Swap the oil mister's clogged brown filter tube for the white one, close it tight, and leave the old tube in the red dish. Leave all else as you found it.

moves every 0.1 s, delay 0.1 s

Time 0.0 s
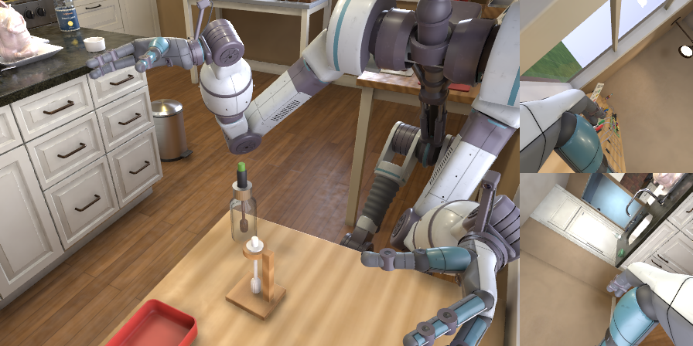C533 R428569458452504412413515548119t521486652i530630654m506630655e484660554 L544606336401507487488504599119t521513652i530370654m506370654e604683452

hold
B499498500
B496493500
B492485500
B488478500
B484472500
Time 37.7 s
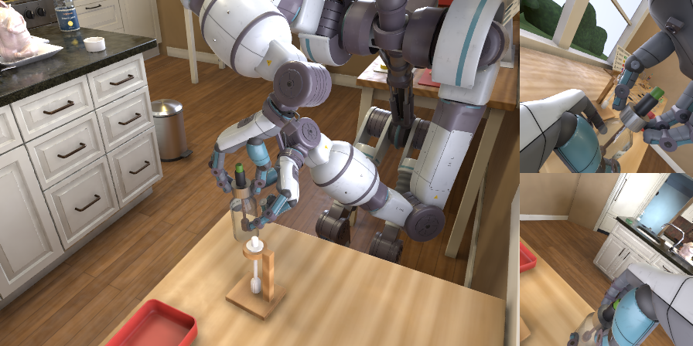C533 R492623426499600499403500523040t521527653i530585654m506587654e457527504 L494645427422547459452496588032t522479653i522408654m509444579e613689480

Rt501502500
Ri501500500
Rt501500501i500499500m500499501
R500500500500499500500t501499501i500497500m500496501
R500500500500497500500
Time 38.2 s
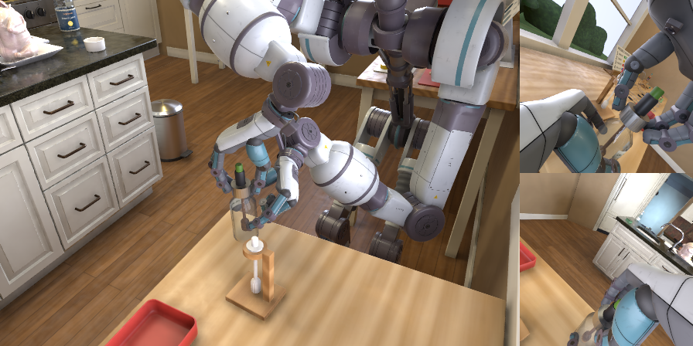C533 R491623426500600500403500523040t521525653i530585654m506586655e457526504 L494645427422547459452496588032t522479653i522408654m509444579e613690480

R500500500500493500500t501508499i499496499m500499499
R500500500500486500500t502522496i499490497m500497498
R500500499500470499500t503533491i499482495m501493497e488498523
R499500500500454499500t503533490i500479493m501492497e482497538
R499500501500446500500t503532490i500476493m500491498
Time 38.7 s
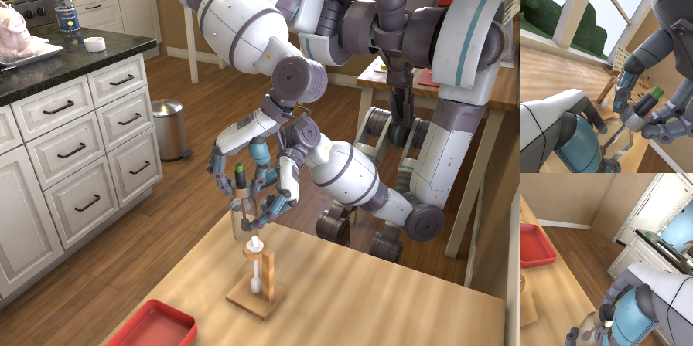C533 R492623426500600500400500491033t521530653i529585654m506582653e454526509 L494645427421547459452496588032t522479653i522408654m509444579e613690480

R500500501500445500500t502530491m500492498e473508555
R500500501500445499500t502528492i499478493m500493498e474511559
R500500501499446499500t502526493i499481495m501494498
R500500501499449499500t502522494i499484495m500496498e481516551
R499500501499453499500t501519496i500486497m500497499e488509541
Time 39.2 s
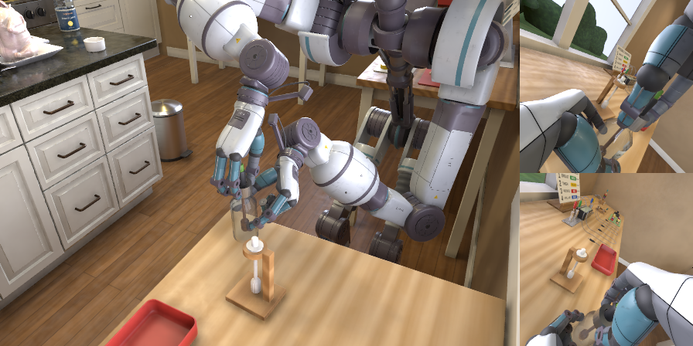C533 R492623426499600501452500412033t521530653i530584655m506582654e442530535 L494645427422547459452496588032t522479653i522408654m509444579e613690480

R499500501499460499500t501517496i500487497m500497499e495500529
R499500501499466499500t501516497i500488497
R500500500500470499500t501515497m500498499
R499500500500472499500t501514497i499488497e492519510
R499500500500472499500e487536509
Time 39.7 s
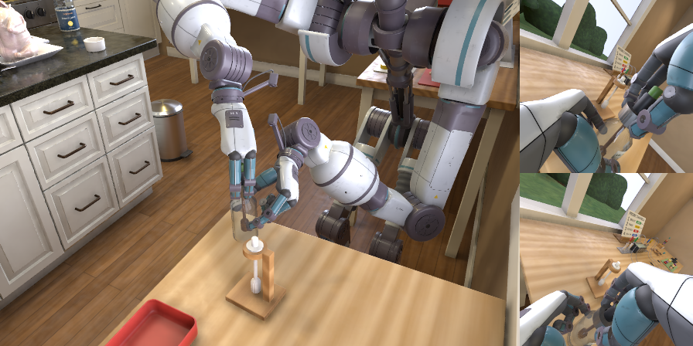C533 R493623426499600500516500401034t521529653i530585655m505582654e438532548 L494645427422547459452496588032t522479653i522408654m509444579e614689480

R499500500501471499500e485549505
R499500500501470499500e487552500
R499500501501470499500t501515497i500487497
R499500501501467499500
R500500500501464499500
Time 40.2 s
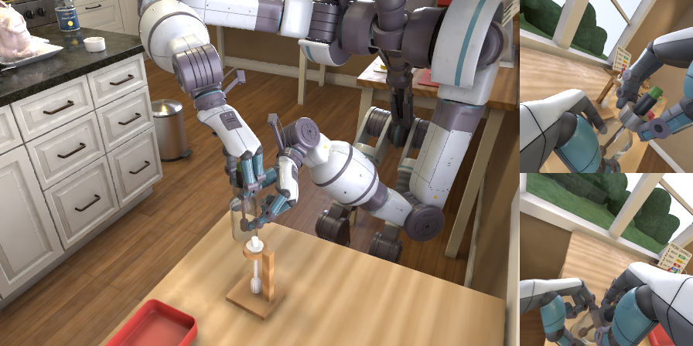C533 R492623426499600499564500423034t521529653i530585655m505582654e432553549 L493645427422547459452496588032t522479653i522408654m509444579e613690480

R500500500501461500500
R499500500501456500500e505518462
R499500501501450500500
R500499500501447501500e513508447
R500499500502446501500
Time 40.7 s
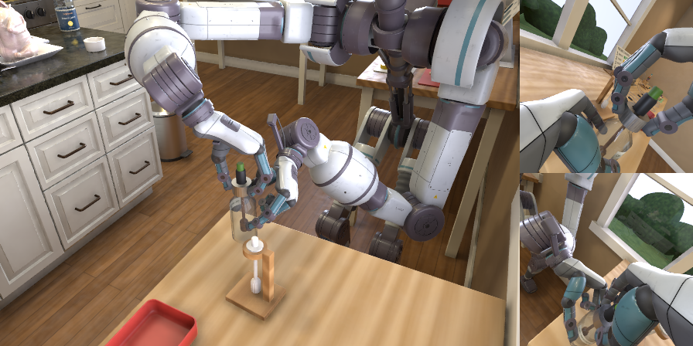C533 R492623427501600498600499501034t521529653i530585655m505582654e435565529 L493645427422547459452496588032t521479653i522408654m509444579e613689480

R499499500502445501500e520495445
R499499500501444502500e522489448
R499498500501444502500e523488452
R500499499501445502500e524475458 Le500500500
R499498499501445502500e529449463
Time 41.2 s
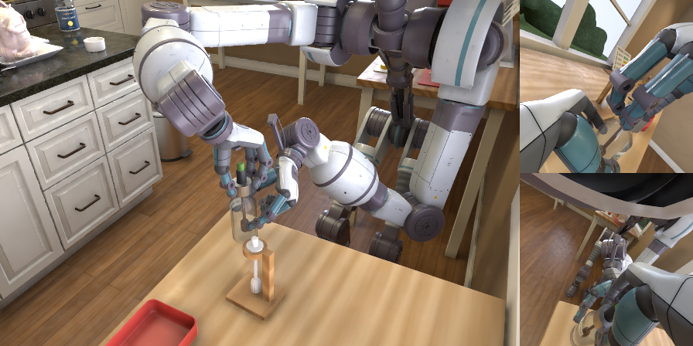C533 R492623427502600499554500584034t520529653i530584655m505582653e446561505 L493645427422547459452496587032t521479653i522408654m509444579e613690480

R498498499500447503500e528442473
R499498500501457502500e522458482
R499498500500469502500e516470489
R499500501500483501500e509481496
R499499501500494501500
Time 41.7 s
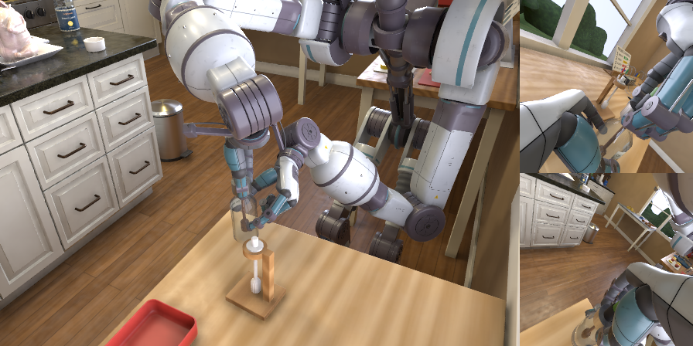C533 R492622427501600500489500599034t520529653i530584655m505582653e456541496 L494645427422546459452496588032t521479653i522408654m509444579e613689480

R499500500
hold
Rt503511498i499491498
R499501500t501504500i500497500m500499500
R499502500t500499500i500501500m500501500
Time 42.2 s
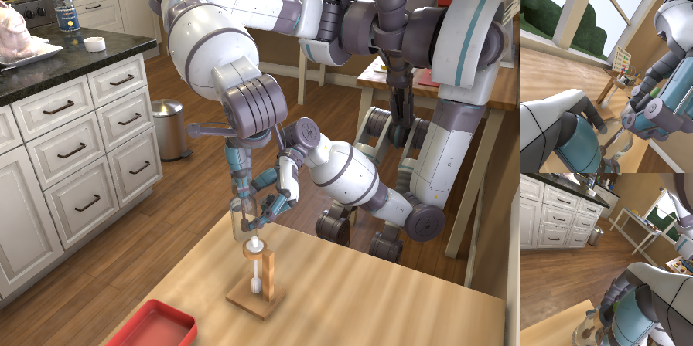C533 R491622427500600500489500599035t520528653i530584655m505582653e456540496 L494645427422547459452496588032t521479653i522408654m509444579e613690480

hold
Ri500501500m500501500
Rt501500500i500501500m500502500
R500499500t501498500i500503500m500504500
R500496500t501496500i500504500m500505500
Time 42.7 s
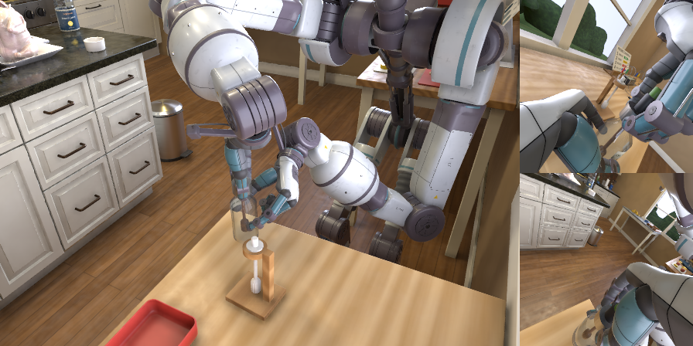C533 R491623427500600500489500599039t520526654i530586655m505585654e456541496 L494645427422547459452496588032t521479653i522408654m509444579e613690480

R500492500
R499488499t501499500i500502500
R498486499t501501500e502491502
R499487499t501502500m501501501e502491502
R500490499e502493501
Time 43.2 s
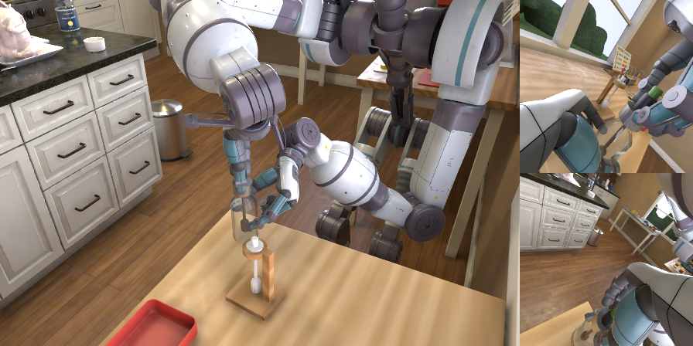C533 R491617426500600500489500599045t521524653i530590655m505589654e456537497 L494645427422547459452496588032t521479653i522408654m509444579e614690480

R500495500
R499498500i499500500
hold
hold
Rt501503500i500497500m500498500
Rt501506500i500494500m500495500
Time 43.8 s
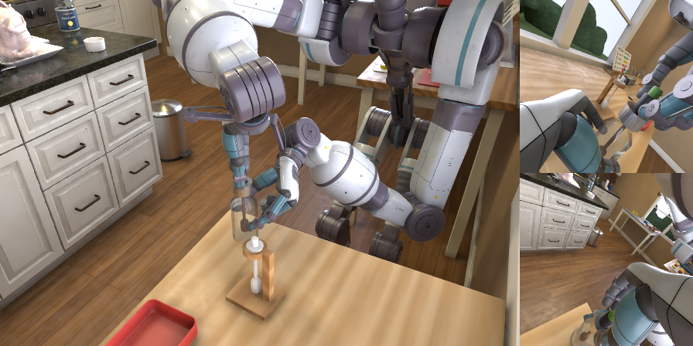C533 R491615426500600500489500599043t521526653i530589655m506590655e457537497 L494645427422547459452496588032t521479653i522408654m509444579e614690480

Ri500494500m500495500
Rt500505500i500494500m500495500
Rt500505500i500494500m500495500
Ri500494500m500495500
Rt500505500i500494500m500495500
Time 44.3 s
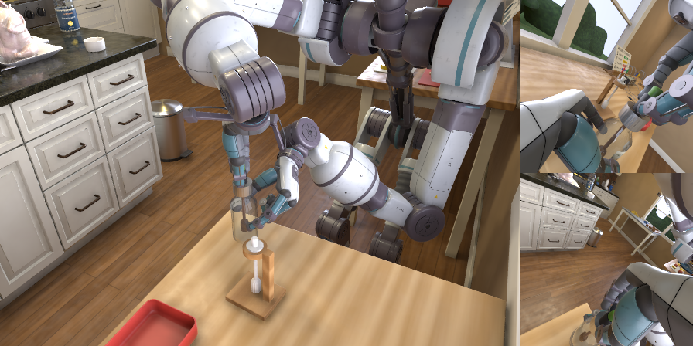C533 R491615426500600500489500599026t522534653i530579655m506581655e457537497 L494645427422547459452496588032t521479653i522408654m509444579e614690480

Rt500505500i500494500m500495500
Rt500505500i500494500m500495500
Rt500505500i500493500m500495500
Rt499505500i500493500m500494500
Rt499500500i500493500m500499500
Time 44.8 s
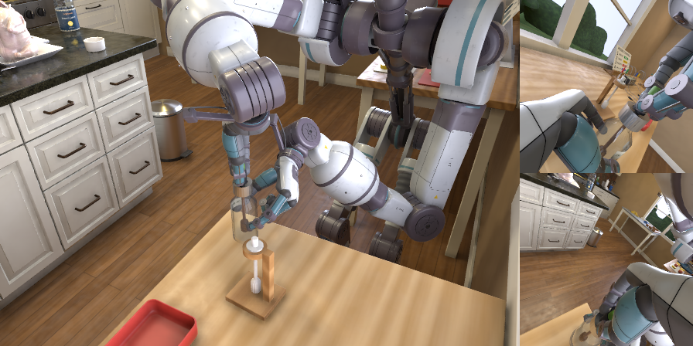C533 R491615426500600500489500599013t522539654i530571656m506575655e457537497 L494645427422547459452496588032t521479653i522408654m509444579e614690480

Rt500505498i500496498m500499499
Rt501512496i500494497m500497498
Rt502517495i500493496m500495498
Rt502512497i500495498
Rt501511497
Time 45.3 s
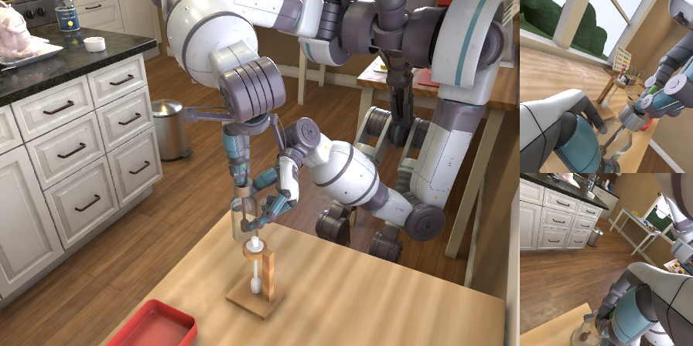C533 R491615426500600500489500599008t522542653i530567654m506575655e457537497 L494645427422547459452496588032t521479653i522408654m509444579e614690480

R500499500
R500497500m500494497
R500495500
R500494500
R500495500
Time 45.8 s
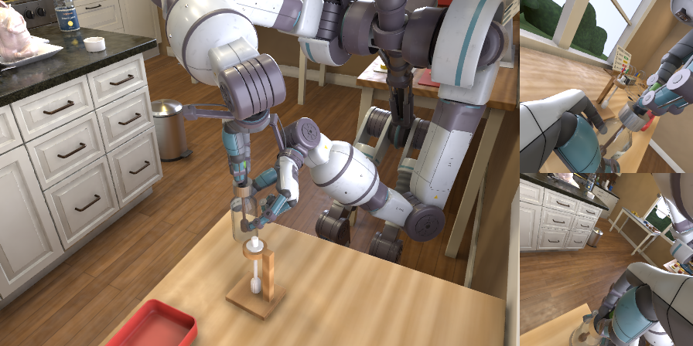C533 R491613426500600500489500599008t522542653i530567654m505575655e457536498 L494645427422547459452496588032t521479653i522408654m509444579e614690480

R500495500
R500495500t501512497i499494498m501493498
R500495500
R500492500
R500488500t501513496i500493498m501492497
